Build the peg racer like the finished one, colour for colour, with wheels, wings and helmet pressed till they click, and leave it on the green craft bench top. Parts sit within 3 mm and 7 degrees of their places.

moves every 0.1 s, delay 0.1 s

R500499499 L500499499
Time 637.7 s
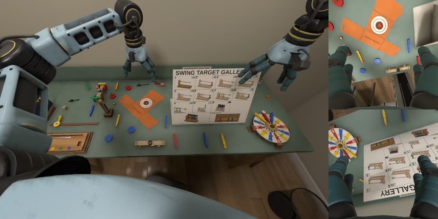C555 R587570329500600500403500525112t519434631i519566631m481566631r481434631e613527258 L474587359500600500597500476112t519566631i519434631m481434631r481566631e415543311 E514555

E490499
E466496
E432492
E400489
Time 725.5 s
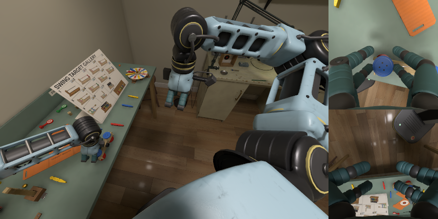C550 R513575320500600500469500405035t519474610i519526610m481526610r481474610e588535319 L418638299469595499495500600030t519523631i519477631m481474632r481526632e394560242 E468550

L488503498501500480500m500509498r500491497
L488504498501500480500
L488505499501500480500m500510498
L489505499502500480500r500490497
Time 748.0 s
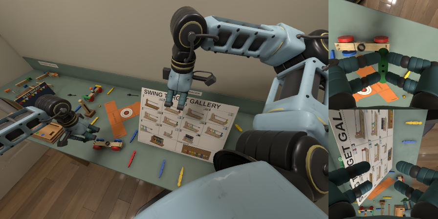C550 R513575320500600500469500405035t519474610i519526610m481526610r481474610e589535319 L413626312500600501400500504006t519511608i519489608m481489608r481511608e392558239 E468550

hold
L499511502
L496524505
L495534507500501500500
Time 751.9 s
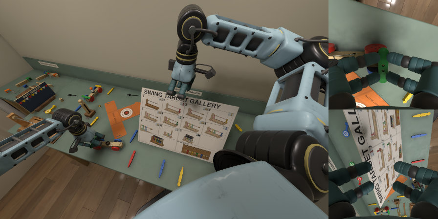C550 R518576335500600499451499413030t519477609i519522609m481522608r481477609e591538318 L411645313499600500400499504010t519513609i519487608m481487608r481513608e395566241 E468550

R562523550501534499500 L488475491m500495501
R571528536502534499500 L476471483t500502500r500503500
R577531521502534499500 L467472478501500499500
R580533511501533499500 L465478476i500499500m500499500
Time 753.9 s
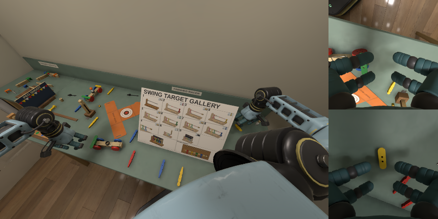C550 R611642343500600500404500472032t519476609i519524609m481523609r481476609e615570268 L398632305500600501400500504026t519521609i519479609m481479609r481521609e387560231 E468550

hold
hold
R501508498500498500500
R501516498500496500500
R501523498500494500500
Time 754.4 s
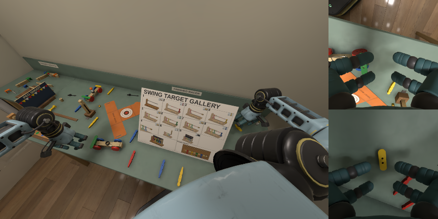C550 R612643342500600500404500471032t519476609i519524609m481523609r481476609e615570267 L398632305500600501400500504026t519521609i519479609m481479609r481521609e387560231 E468550

R501525498500494499500
R501522498
R500517498e498506504
R500512499
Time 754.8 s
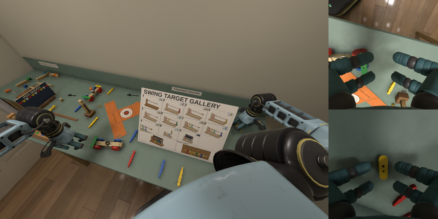C550 R612651342500600499406500466032t519476609i519524609m481523609r481476609e615571269 L398632305500600501400500504026t519521609i519479609m481479609r481521609e387560230 E468550

R500509499
R500506499
hold
hold
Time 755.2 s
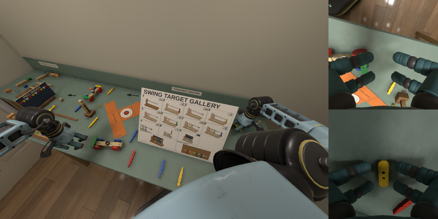C550 R612655342501600500406500465032t519476609i519524609m481523609r481476609e614572270 L398632305500600501400500504026t519521609i519479609m481479609r481521609e387560230 E468550

hold
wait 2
Rt500505500i500495500m500496500r500505500
hold
Rt500505500m500496500r500505500
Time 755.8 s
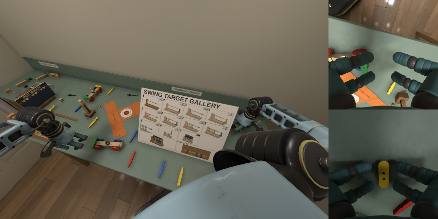C550 R612655342501600500406501465027t519478609i519522609m481522609r481478609e614572270 L398632305500600501400500504026t519521609i519479609m481479609r481521609e387560230 E468550

Rt500505500i500495500m500496500r500505500
Rt500505500i500496500m500496500r500505500
Rt500505500i500496500m500496500r500505500
Rt500505500i500496500m500496500r500505500
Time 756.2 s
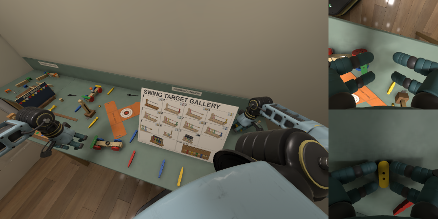C550 R612655342501600500406501465016t519484609i519516609m481517608r481484609e614572270 L398632305500600501400500504026t519521609i519479609m481479609r481521609e387560230 E468550

Rt500505500i500496500m500496500r500505500
Rt500503500i500496500m500496500r500505500
Rt500500499i500499500m500499500r500501500
Rt500501498i500497498m500498498r500502498
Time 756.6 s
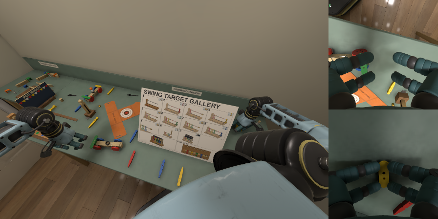C550 R612655342501600500406501465009t519488609i519513609m481514609r481488609e614572270 L398632305500600501400500504026t519521609i519479609m481479609r481521609e387560231 E468550

Rt500502498i500497497m500497498r500503497
hold
R500495499t500501500i500498499m500498499
R499489499500499500500t500501500i500498500m500498499
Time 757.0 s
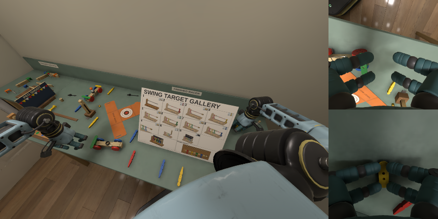C550 R612655342501600500406501465006t519489608i519512607m481513607r481490607e614572270 L398632305500600501400500504026t519521609i519479609m481479609r481521609e387560231 E468550

R499480499500497500500t500502500i500497499m500498499r500503499
R496472500500494500500r500502500
R489461505500488500500t500501500i500499500m500499500r500501500e502493499
R480451512500482500500i500498499m500498499r500502499e502491506
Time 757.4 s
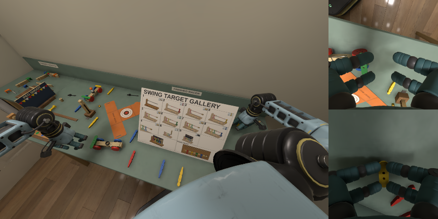C550 R612648342501600500408500461006t519489609i519512608m481512607r481490608e615570269 L398632305500600501400500504026t519521609i519479609m481479609r481521609e387560230 E468550

R471443519500478500500t500502499e502489514
R465440523500476500500t500502498i500497498r500503498e501488523
R461438526500475500500e499488530
R460438526500474500500e497487534
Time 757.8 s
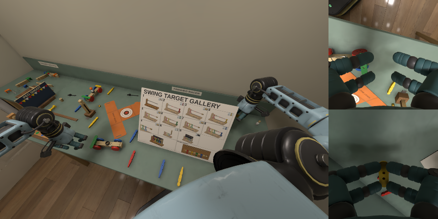C550 R603630348501600500420501441006t519489608i519512608m481512608r481490608e616567272 L398632305500600501400500504026t519521609i519479609m481479609r481521609e387560231 E468550

R458438525500474500500m500497498e495486537
R455439523500474501500t500502499e493485539
R451441520499474501500e490484542
R447444517499474500500
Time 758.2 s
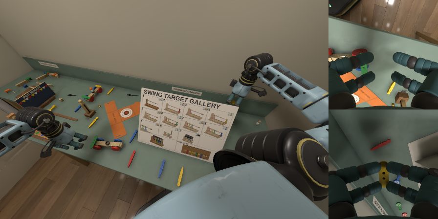C550 R589610357500600500440501420006t519489608i519512608m481512608r481490608e614563283 L398632305500600501400500504026t519521609i519479609m481479609r481521609e387560230 E468550

R442449512500474500500
R437454507500474500500
R433460501500474501500
R430465496500474501500
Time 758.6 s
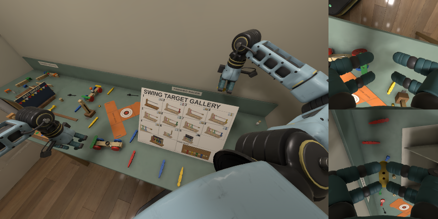C550 R570594361501600500466500406006t519489608i519512608m481512608r481490608e610557296 L398632305500600501400500504026t519521609i519479609m481479609r481521609e387560230 E468550

R428469492500474501500
R427472489500475500500
R427476485500475500500
R427479480500474501500e468474531
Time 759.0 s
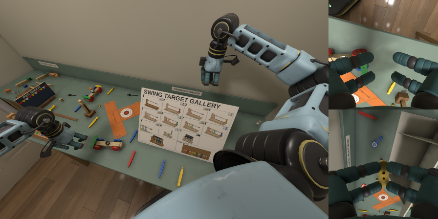C550 R547584359501600500495500400006t519489608i519512608m481512608r481490608e603549308 L398632305500600501400500504026t519521609i519479609m481479609r481521609e387560230 E468550

R427483474500474501500
R429487468500474501500
R431494463500475501500
R432500461499475501500
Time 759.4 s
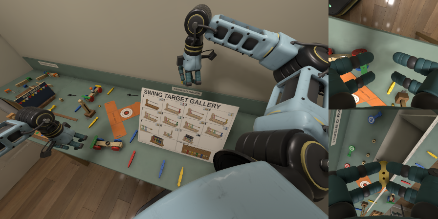C550 R523578351501600501524501403006t519489608i519512608m481512608r481490608e592541318 L398632305500600501400500504026t519521609i519479609m481479609r481521609e387560230 E468550

R433509461499475501500e456483522
R435518462499474501500
R437528464499474501500
R440537466499474501500
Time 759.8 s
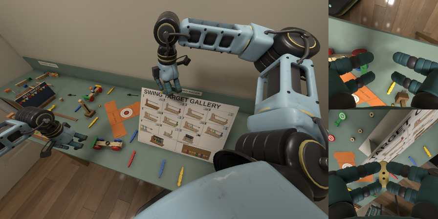C550 R502581339502600501551500414006t519489608i519512608m481512608r481490608e578535325 L398632305500600501400500504026t519521609i519479609m481479609r481521609e387560230 E468550

R442544470499475502500
R445549473500475502500
R446552474500474502500e446514511
R447553475500474502500r500502499e443516507
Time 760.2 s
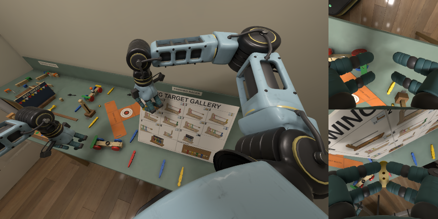C550 R483595329502600500573499432006t519489608i519512608m481512608r481490608e561536331 L398632305500600501400500504026t519521609i519479609m481479609r481521609e388560230 E468550

R448554475500474502500e442519503
R448554476500475502500
R448554476500475502500
R448554477500475502500
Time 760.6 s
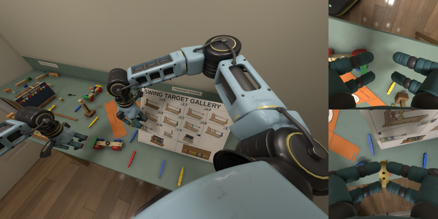C550 R465613321501600500590499456006t519489608i519512608m481512608r481490608e542541332 L398632305500600501400500504026t519521609i519479609m481479609r481521609e388560230 E468550

R449554477500474502500
R453555478501475502500
R465553483501478501500
R478547490501483502500
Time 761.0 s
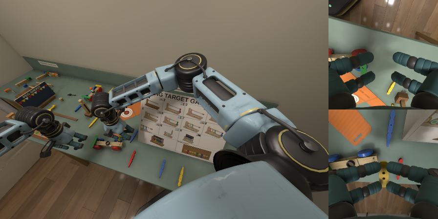C550 R449630314501600499599499483006t519489608i519512608m481512608r481490608e523551328 L398632305500600501400500504026t519521609i519479609m481479609r481521609e388560230 E468550

R490533495501489502500
hold
R501507500
Rt500501499i500498499m500499499r500501500
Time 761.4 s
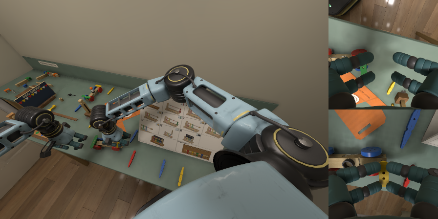C550 R445641312500600500600500496006t519489608i519512608m481512608r481490608e516558324 L398632305500600501400500504026t519521609i519479609m481479609r481521609e388560230 E468550

R501500501500500500500
R501500500
hold
hold
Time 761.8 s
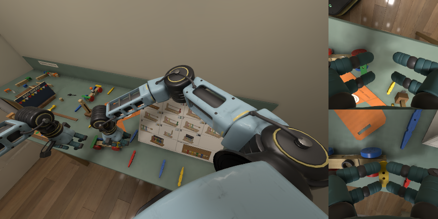C550 R445641312500600500600500496006t519489608i519512608m481512608r481490608e516559324 L398632305500600501400500504026t519521609i519479609m481479609r481521609e388560230 E468550

hold
hold
R502499501
hold
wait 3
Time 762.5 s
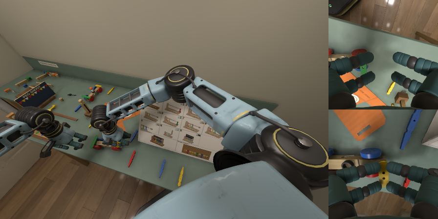C550 R445641312500600500600500496006t519489608i519512608m481512608r481490608e516559324 L398632305500600501400500504026t519521609i519479609m481479609r481521609e388560230 E468550

R500502501499502500500
R499504502499503500500
R499506502499504501500
R500507501499503501500
R501507500
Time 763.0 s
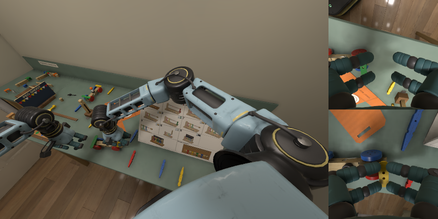C550 R445642313500600499600500493006t519489608i519512608m481512608r481490608e516560324 L398632305500600501400500504026t519521609i519479609m481479609r481521609e388560230 E468550

R501507500
hold
hold
hold
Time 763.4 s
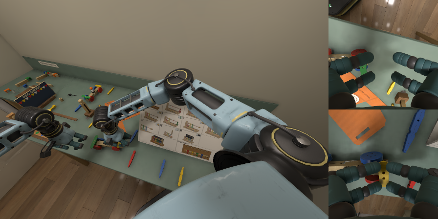C550 R444645313500600498600500492006t519489608i519512608m481512608r481490608e515561323 L398632305500600501400500504026t519521609i519479609m481479609r481521609e388560230 E468550

hold
R501501499
R501503499
hold
hold
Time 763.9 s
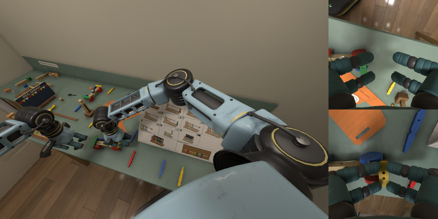C550 R444645313500600498600500492006t519489608i519512608m481512608r481490608e515561323 L398632305500600501400500504026t519521609i519479609m481479609r481521609e388560230 E468550

hold
Rm500499500
hold
hold
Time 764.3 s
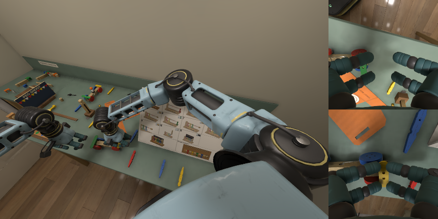C550 R444646313500600499600500492006t519489608i519512608m481512608r481490608e515562323 L398632305500600501400500504026t519521609i519479609m481479609r481521609e388560230 E468550

Ri500499500 Lt500509505i500491505m500490505r500509505
Rt500500501i500500499m500500499r500500499 Lt500520516i500478520m500478520r500522520
Rt500498500i500502500m500502500r500498500 Lt500532521i500470521m500470521r500530521
Rt500495500i500505500m500505500r500495500 Lt500536515i500463515m500463515r500537515
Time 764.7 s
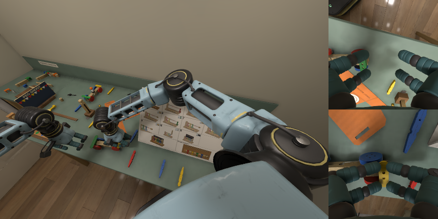C550 R444646313500600498600500492006t519489609i519512608m481512608r481490608e515562323 L398632305500600501400500504052t519535620i519466621m481466621r481534621e388560230 E468550

Rt500489500i500511501m500511501r500488501 Li500473506r500527506
Rt500489501i500510501r500488501
hold
Rt500496500i500504500 Lt500501500
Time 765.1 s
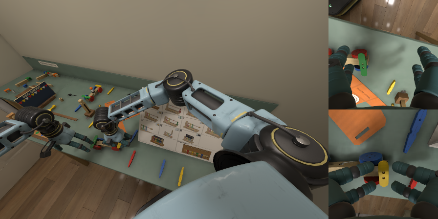C550 R444646313500600498600500492027t519478609i519521609m481522609r481479609e515562323 L398632305500600501400500504112t519565631i519435631m481435631r481565631e388560230 E468550

hold
Rm500501500
hold
hold
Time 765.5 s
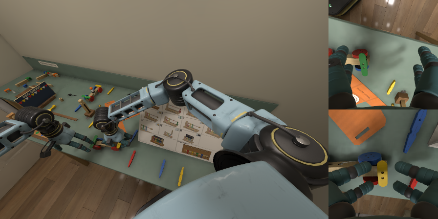C550 R444646313500600499600500492032t519476609i519524609m481524609r481476609e515562323 L398632305500600501400500504112t519566631i519434631m481434631r481566631e388560230 E468550

R502495500
R502486500500501500500
R508473502500503500500 L510499502
R517459505500505500500 L526499506500500501500
R530449510500507500500 L546499511500500502500
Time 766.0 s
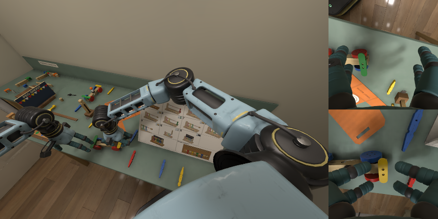C550 R445642313500600499600500491032t519476609i519524609m481524609r481476609e516560324 L399632305500600501400500504112t519566631i519434631m481434631r481566631e388560230 E468550

R543441515500508500500 L564499516500501503500
R553438518500509499500e555462518 L570499518500501504500e523500537
R557436519500509499500 L568500517e525500536
R559436518499510499500 L551500512501501502500
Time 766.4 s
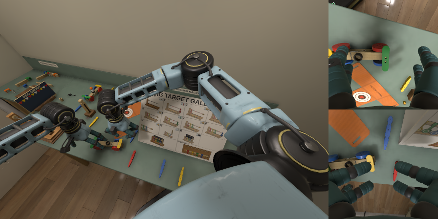C550 R456624318499600499598501482032t519476609i519524609m481524609r481476609e530549331 L416632310497600500400497504112t519566631i519434631m481434631r481566631e393561239 E468550

R559437518499510499500 L530499506
R558436518499510499500 L513499502
R558437518500510498500 L504499499500500500500
R559438520500510498500
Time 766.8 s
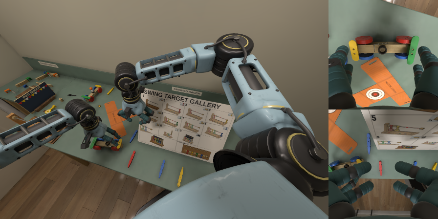C550 R475604324498600499596501471032t519476609i519524609m481524609r481476609e551539332 L428632313495600501400495505112t519566631i519434631m481434631r481566631e397561245 E468550

R561441523500510498500
R563448528500510499500
R566456534499509499500
R568468541499510499500e548505479
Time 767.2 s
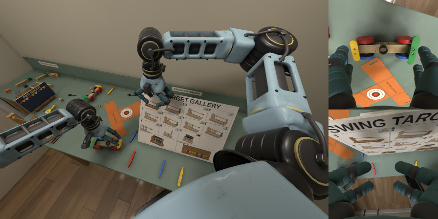C550 R494585332498600500592501461032t519476609i519524609m481524609r481476609e571535328 L428632313495600501400495505112t519566631i519434631m481434631r481566631e397561245 E468550

R569479546500510498500
R571490548500510498500
R573499546500510498500
R576509539500510499500
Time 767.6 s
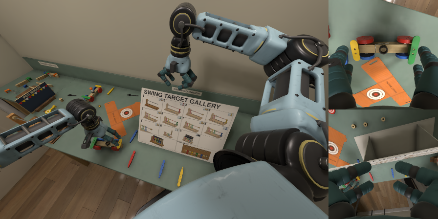C550 R516576347499600499587501451032t519476609i519524609m481524609r481476609e587538321 L428632313495600501400495505112t519566631i519434631m481434631r481566631e397561246 E468550

R579517530501510499500
R581523518501510499500
R582529505501510498500
R581534496501510498500
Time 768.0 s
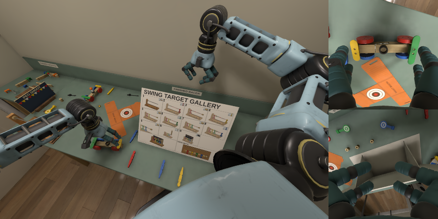C550 R541581358498600499581501442032t519476609i519524609m481524609r481476609e599546312 L428632313495600501400495505112t519566631i519434631m481434631r481566631e397561245 E468550

R579537490500510498500e531531451
R578539487500510499500
R576542486500510499500
R575544487500510499500
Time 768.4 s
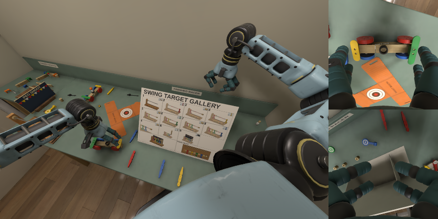C550 R567592357499600500574501433032t519476609i519524609m481524609r481476609e610556296 L428632313495600501400495505112t519566631i519434631m481434631r481566631e397561245 E468550

R575546487500510498500e512519456
R574547487500510498500
R573549487500510499500
R573550487500510499500e504509471
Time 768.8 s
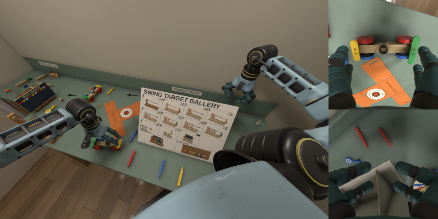C550 R591607354499600499566500425032t519476609i519524609m481524609r481476609e615562282 L428632313495600501400495505112t519566631i519434631m481434631r481566631e397561246 E468550

R573550487501510499500e502509478
R573550487501510498500e501507485
R573549487501510498500e499508492
R568546488500509498500e498507500
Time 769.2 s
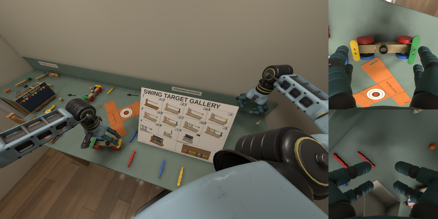C550 R614623350498600500557501418032t519476609i519524609m481524609r481476609e616565274 L428632313495600501400495505112t519566631i519434631m481434631r481566631e397561246 E468550

R560540489501508498500
R545530491501506498500
R527517493
hold
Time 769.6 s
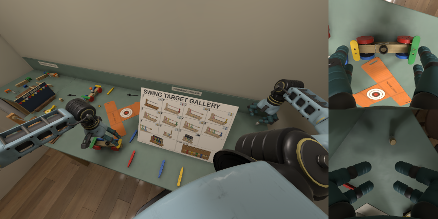C550 R633637348499600500549500413032t519476609i519524609m481524609r481476609e615567274 L428632313495600501400495505112t519566631i519434631m481434631r481566631e396561246 E468550

hold
hold
hold
hold
